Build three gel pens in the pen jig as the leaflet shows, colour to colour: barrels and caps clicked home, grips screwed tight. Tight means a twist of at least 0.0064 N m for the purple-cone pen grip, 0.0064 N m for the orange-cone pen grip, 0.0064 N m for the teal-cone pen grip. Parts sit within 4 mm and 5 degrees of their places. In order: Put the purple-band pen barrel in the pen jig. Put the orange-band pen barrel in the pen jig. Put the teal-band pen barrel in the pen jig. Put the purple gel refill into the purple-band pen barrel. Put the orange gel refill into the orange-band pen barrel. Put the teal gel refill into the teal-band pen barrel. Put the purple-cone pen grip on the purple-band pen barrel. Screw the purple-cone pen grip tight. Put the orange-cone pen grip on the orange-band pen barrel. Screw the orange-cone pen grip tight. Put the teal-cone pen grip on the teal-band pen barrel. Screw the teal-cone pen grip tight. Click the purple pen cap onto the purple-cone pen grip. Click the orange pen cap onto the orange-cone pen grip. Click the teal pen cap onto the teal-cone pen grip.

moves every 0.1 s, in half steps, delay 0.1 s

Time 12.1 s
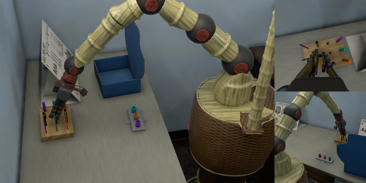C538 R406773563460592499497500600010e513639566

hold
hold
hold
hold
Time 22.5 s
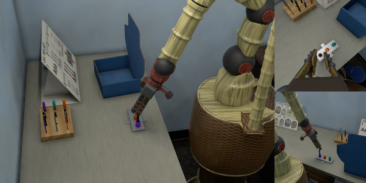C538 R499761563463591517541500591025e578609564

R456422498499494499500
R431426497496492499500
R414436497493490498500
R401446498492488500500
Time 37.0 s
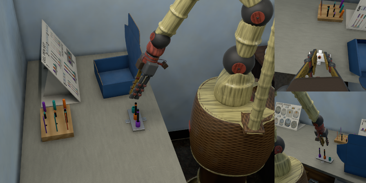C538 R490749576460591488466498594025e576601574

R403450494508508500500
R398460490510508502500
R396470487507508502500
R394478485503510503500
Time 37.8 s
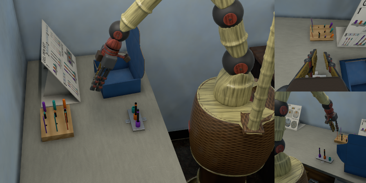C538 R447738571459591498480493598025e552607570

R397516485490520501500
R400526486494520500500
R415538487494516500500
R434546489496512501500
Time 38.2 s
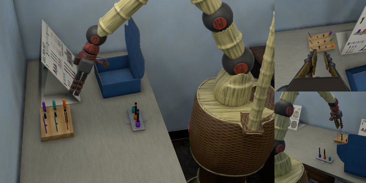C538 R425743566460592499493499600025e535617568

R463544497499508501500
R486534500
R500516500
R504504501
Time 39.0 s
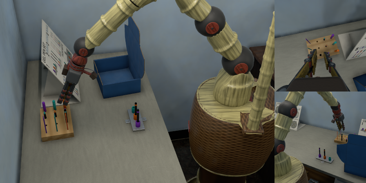C538 R418752565460592499498500600025e528623568

R503514503
R503534503
R503550503
R500552503
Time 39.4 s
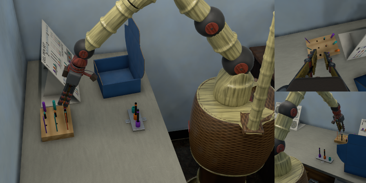C538 R418757565460592499498500600025e524626568

R503552503
R504548501
R504538501
R503530503
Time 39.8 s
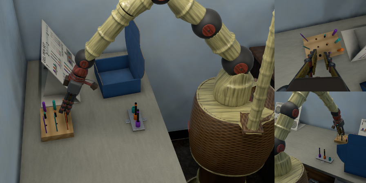C538 R418769565460592499498500600025e519631567

R501516501
hold
hold
R503496503499500501475
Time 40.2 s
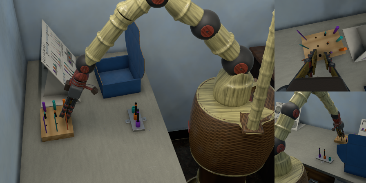C538 R418772565460592499498500600025e518633567

hold
hold
R501496501
hold
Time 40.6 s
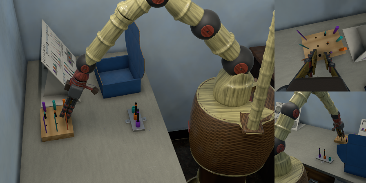C538 R418772565460592499498500600025e518633568

hold
hold
hold
hold
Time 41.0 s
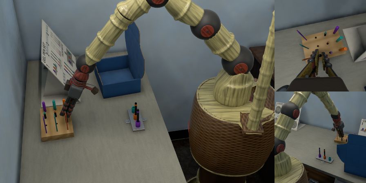C538 R418772565460592499498500600010e518633568

hold
hold
hold
R501480501
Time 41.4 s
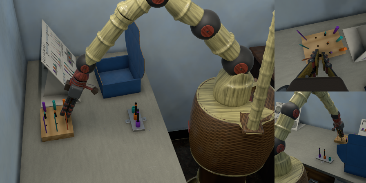C538 R418772565460592499498500600009e518633568

R504462501
R506446503
R513440504
R532432510500496500500
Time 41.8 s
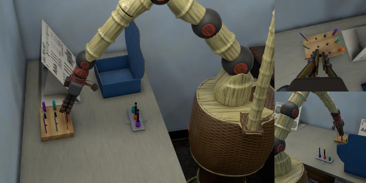C538 R418765565459591499498500600009e523627568

R556426518501494501500
R579428524501494501500
R590438527503492500500
R598452530504490499500
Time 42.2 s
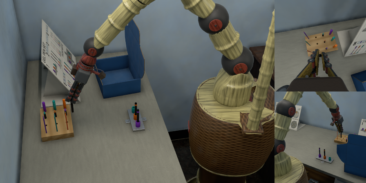C538 R431751569458591498494499600009e539615570

R603464532506490497500
R606474532507492496500
R607480533506492494500
R610490533503492494500
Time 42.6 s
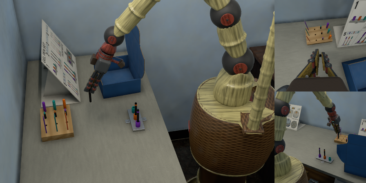C538 R451744576459591499487495599009e556605572

R611496534500490494500e558474511
R610506533497490497500e552478514
R608514532494490497500e545484515
R607530530493490498500e535494519
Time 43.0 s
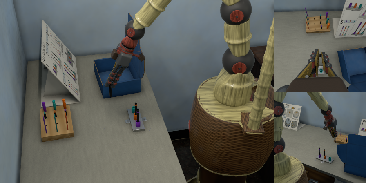C538 R474744583461592496480496598009e569600575

R600542526494492500500
R580558520497494500500
R556562512499494499500
R532556505
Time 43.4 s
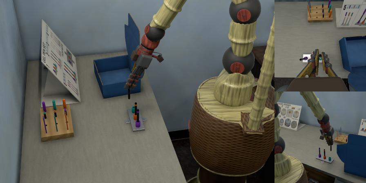C538 R491754588461591490475500597009e572604579

R513540502
R503520500
hold
hold
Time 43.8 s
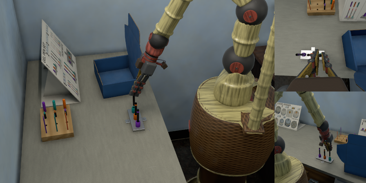C538 R494761588461592489474500596009e570608580

hold
hold
R503500500
R503504500
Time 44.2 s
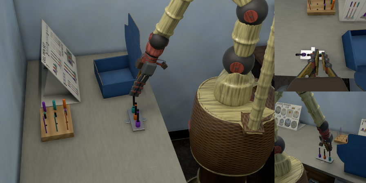C538 R494761588461592489474500597009e570608579

R503504500503500500500
R503504500
R504506499
R503508500
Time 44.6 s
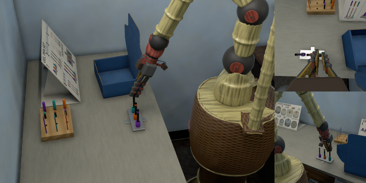C538 R494763588462592491474499597009e570609579

R501508501
R503508500
R503508500
R503508500
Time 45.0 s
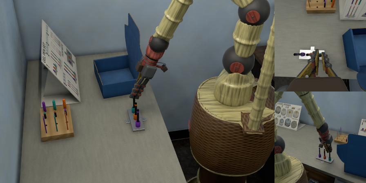C538 R494765588461592491474499596009e570611579

R503508500
R503508500
hold
hold
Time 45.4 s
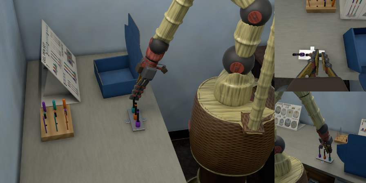C538 R494767588461592491474499596009e569612579

R501498501
hold
hold
R503498500
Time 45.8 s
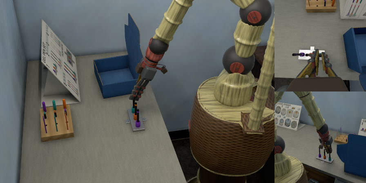C538 R494767588462592490474499597009e569612580

hold
hold
R504508501
R504516501
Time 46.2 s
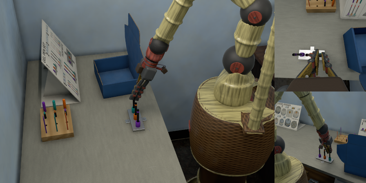C538 R494767588461592491474499597009e569613580

R504524501
R503524500
R503530500
R503532500500500497500
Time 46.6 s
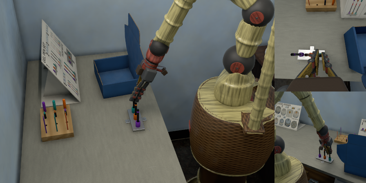C538 R494770588461591490474499597009e568616580

R503524500
hold
hold
R503510500
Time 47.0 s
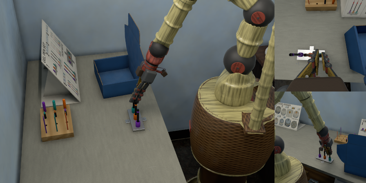C538 R494771588461591490474499597009e568617580

R503500500
R503496500
R506494500
R506494500
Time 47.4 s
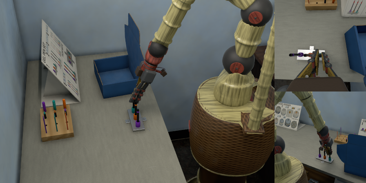C538 R494771588462592490474499597009e568616580

hold
hold
R503496500500500500516
R504498501
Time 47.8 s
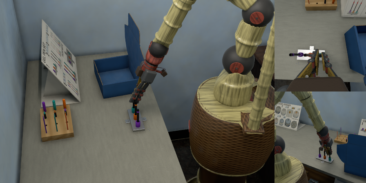C538 R494771588461592490474499596009e569616580

hold
R503498500500500497500
hold
hold
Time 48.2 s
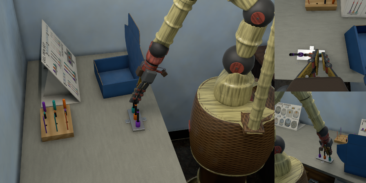C538 R494771588462592490474499596014e568616580

hold
hold
hold
hold
R501480501
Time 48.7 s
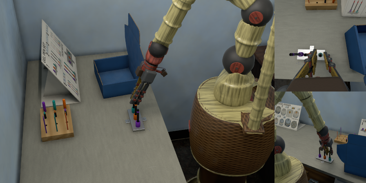C538 R494771588462592490474499596025e567616580

R501460501
R500440500
R497430497
R479422493500502500500
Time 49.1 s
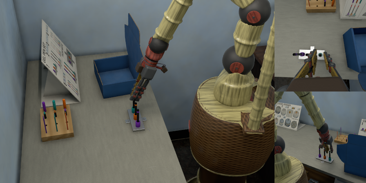C538 R494762588462592491474499597025e571607579

R456420484501502501500
R433426476503502503500
R417436469504504501497
R406450466504504501500
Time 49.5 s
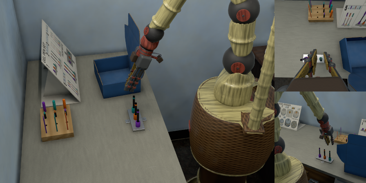C538 R484747584461592493475497597025e571599575

R400460463506504503500
R400466463504504504500
R400472460503506506500
R400480460501506507500
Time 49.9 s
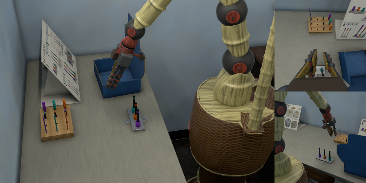C538 R463740576460592498479493597022e562602572

R397484460
R397488460497504506500
R399492461493504507500
R400496460493504507500
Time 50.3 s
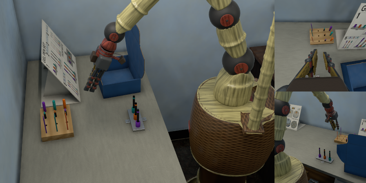C538 R441737566457590499482493598022e549607568

R400498460491504506500
R400502460491506506500
R400510460493506504500
R402518461496504504500
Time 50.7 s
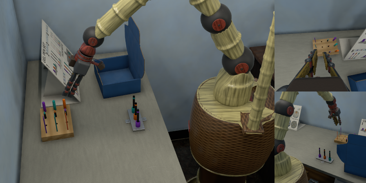C538 R420738557455589496486497599022e535616565

R407528462496504504500
R421540467496504504500
R441548476497504503500
R466544488499502504500
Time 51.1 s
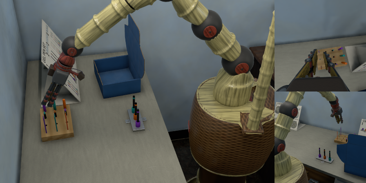C538 R402745549454589495489499599022e521629561

R489534497
R500516503
hold
R503498503
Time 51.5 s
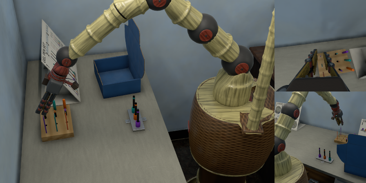C538 R398752548453588495490500599022e518632560

hold
hold
hold
R504508501
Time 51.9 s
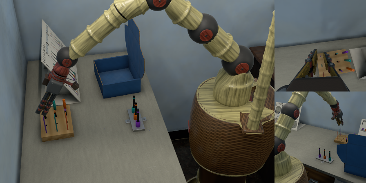C538 R398752548453588495489500599022e518632560

R504522501
R504536501
R501538501
R503538503
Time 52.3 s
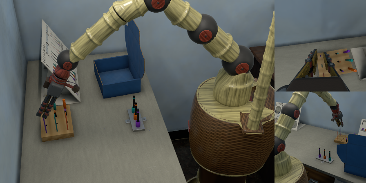C538 R398758547453588495489500599022e516635560

R503536503
R503532503
R503524503
R501512501
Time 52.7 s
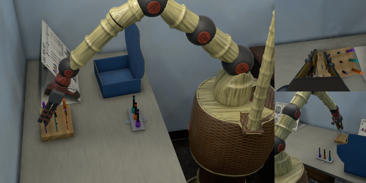C538 R398766548453588495489500599022e513639560

hold
hold
R504496501500500500478
hold
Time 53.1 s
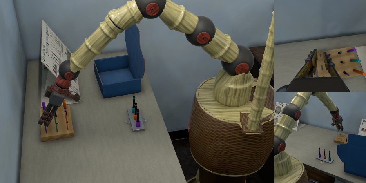C538 R398767548453588495490500599022e512639560

hold
hold
hold
hold
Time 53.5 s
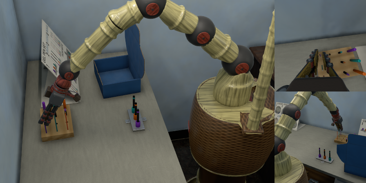C538 R398767548453588495490500599007e512639560

hold
hold
hold
hold
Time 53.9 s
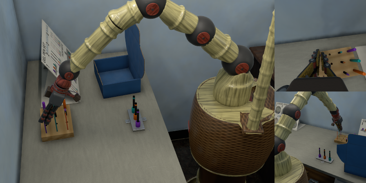C538 R398767548453588495490499599004e512639560

hold
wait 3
R504494501
hold
hold
